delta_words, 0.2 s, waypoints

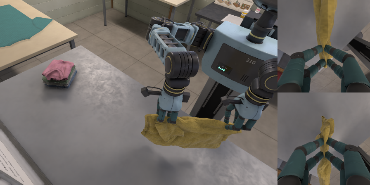R 129 483 328, 0 100 -5, 6 5 100, 0, tips 18 -5 131, 19 11 131, -19 9 130, -19 -6 130. L 367 484 313, -1 100 -5, 6 5 100, 0, tips 19 7 130, 19 -9 130, -19 -2 130, -19 13 130. Base. Camera 787, 6 74 67, 100 -9 0

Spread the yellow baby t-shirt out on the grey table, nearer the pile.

R left 6 up 4 away 7 tipnear 1 cw 9t501538466i500450446m500453447r500546446 L left 11 up 5 near 26 tipnear 1 cw 9t500463468i500548446m500544443r500451449
